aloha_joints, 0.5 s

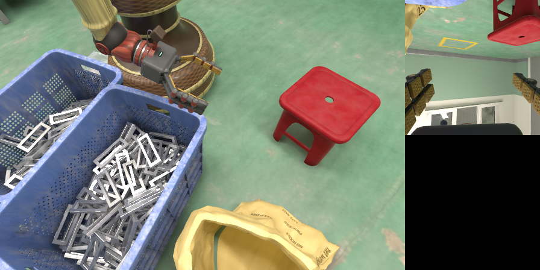R joints 47 68 33 85 110 71 -10, 553 -197 443, 84 39 -37, -45 89 -6, 127. Torso joints 31. Camera 835 -486 880, -40 34 -85, 71 70 -6
[0.815, 1.190, 0.569, 1.485, 1.927, 1.231, -0.177, 0.96, 0.031]

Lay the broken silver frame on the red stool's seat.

[0.834, 1.059, 0.604, 1.546, 1.990, 1.025, -0.452, 0.47, 0.031]
